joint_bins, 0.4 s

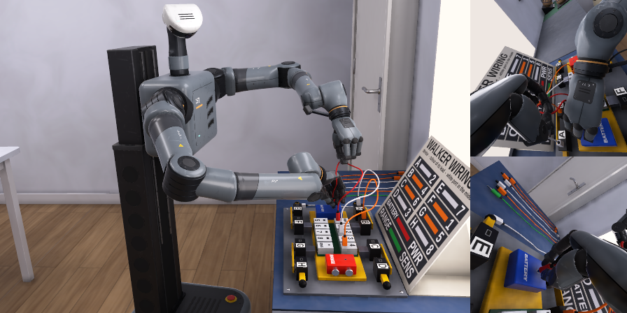R joints 35 61 -51 97 -78 30 115, 554 -82 71, 36 18 -91, 22 94 27, 0, tips 17 41 122, 25 61 125, 6 48 122, -13 50 121. L joints 85 45 -78 102 80 -48 22, 583 -75 195, 1 -1 -100, -53 85 -1, 0, tips 16 -38 107, 24 -49 109, 6 -45 63, -14 -43 56. Torso joints 557. Base. Camera 609 -1358 623, -26 92 -30, 97 26 -5

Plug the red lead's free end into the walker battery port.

125 125 127 124 129 127 123 0 128 128 128 128 128 128 128 128 128 128 128 128 128 128 128 127 128 128 127 0 128 128 128 128 128 128 128 128 128 128 128 128 128 128 128 128
